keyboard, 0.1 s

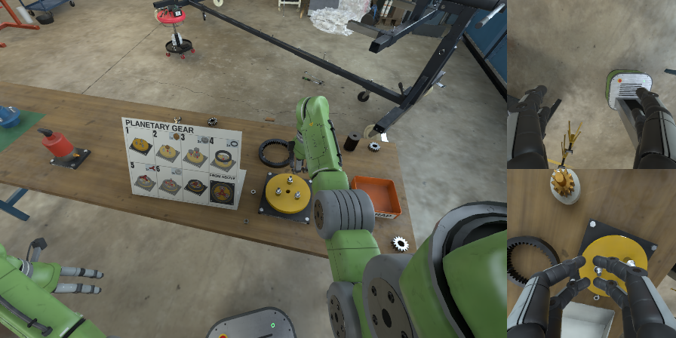R 163 657 507, -1 100 -1, 15 -1 -99, 9, tips 18 -15 144, 18 10 144, -18 10 144, -18 -10 144. L -479 648 104, 0 100 0, 97 0 23, 126, tips 18 74 147, 18 -74 147, -18 -74 147, -18 74 147. Base. Head -13 53. Camera 775, 0 80 60, 100 0 0

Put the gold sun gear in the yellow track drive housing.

R> d15 w9 q4 z14
